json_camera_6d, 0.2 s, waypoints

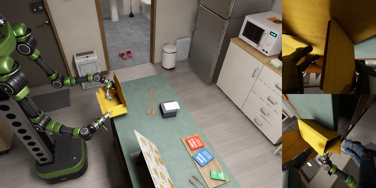R -265 173 1493, 28 -25 93, -69 62 38, 83, tips 0 -51 146, 12 49 147, -12 49 146. L -231 27 1713, 41 91 -5, 86 -37 36, 68, tips 0 45 145, 12 -49 145, -12 -32 146. Base. Camera 2064, -2 -72 -69
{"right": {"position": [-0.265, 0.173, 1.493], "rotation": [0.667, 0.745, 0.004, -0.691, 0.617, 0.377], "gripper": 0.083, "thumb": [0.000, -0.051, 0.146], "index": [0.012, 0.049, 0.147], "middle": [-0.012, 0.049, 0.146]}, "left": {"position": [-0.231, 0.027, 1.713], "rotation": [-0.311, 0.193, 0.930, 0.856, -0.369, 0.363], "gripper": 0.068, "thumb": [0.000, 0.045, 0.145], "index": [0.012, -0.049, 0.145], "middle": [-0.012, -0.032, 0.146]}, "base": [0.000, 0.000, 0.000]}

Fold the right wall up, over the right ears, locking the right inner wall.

{"right": {"position": [-0.271, 0.162, 1.503], "rotation": [0.563, 0.776, 0.286, -0.795, 0.413, 0.444], "gripper": 0.083, "thumb": [0.000, -0.051, 0.146], "index": [0.012, 0.049, 0.147], "middle": [-0.012, 0.049, 0.146]}, "left": {"position": [-0.235, 0.039, 1.724], "rotation": [-0.291, 0.161, 0.943, 0.859, -0.390, 0.331], "gripper": 0.055, "thumb": [0.000, 0.039, 0.145], "index": [0.012, -0.036, 0.146], "middle": [-0.012, -0.039, 0.146]}, "base": [0.000, 0.000, 0.000]}
